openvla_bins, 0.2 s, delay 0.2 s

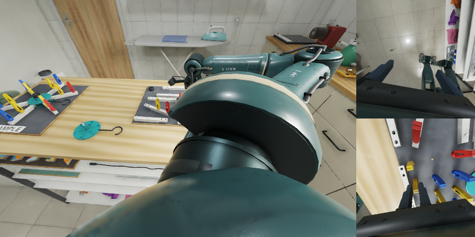R 56 -32 597, -1 70 71, 6 -71 70, 17. L -374 391 24, 0 71 71, 43 -64 64, 110. Base. Head -65 45. Camera 460, 0 -71 -70

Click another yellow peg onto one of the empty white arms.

128 128 128 128 128 128 0 128 128 128 128 128 128 255 128 128 128 128 128
